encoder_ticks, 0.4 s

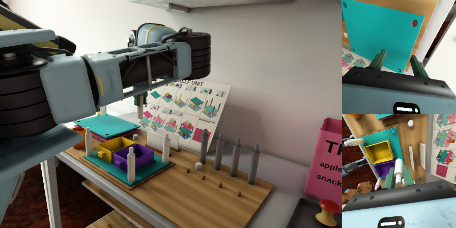R joints 128 17 -89 89 -80 94 -17, 508 -40 212, 0 -1 -100, 100 -2 0, 21. L joints 107 57 -84 81 104 -79 20, 562 343 86, 0 -35 -94, 2 94 -35, 66. Torso joints 402. Base. Camera -61 -621 417, 76 58 -29, 62 -78 5
3501,2241,1031,3056,1139,3122,1858,21,3267,2692,1092,2969,3229,1154,2280,66,402,0,0,2048

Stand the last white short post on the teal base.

3435,2095,993,2951,1078,3059,1893,12,3266,2692,1092,2970,3229,1154,2281,66,402,0,0,2048
